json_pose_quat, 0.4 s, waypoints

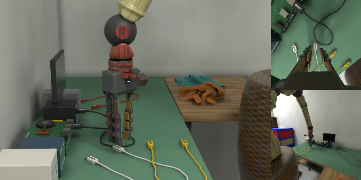R 351 418 50, 0 0 -100, -6 -100 0, 30. Base. Camera -336 1111 432, 65 -71 -26, -74 -68 0
{"arm": {"position": [0.351, 0.418, 0.050], "rotation": [0.001, 1.000, -0.029, -0.001], "gripper": 0.030}, "base": [0.000, 0.000, 0.000]}

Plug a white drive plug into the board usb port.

{"arm": {"position": [0.351, 0.418, 0.023], "rotation": [-0.002, 1.000, -0.029, -0.003], "gripper": 0.023}}
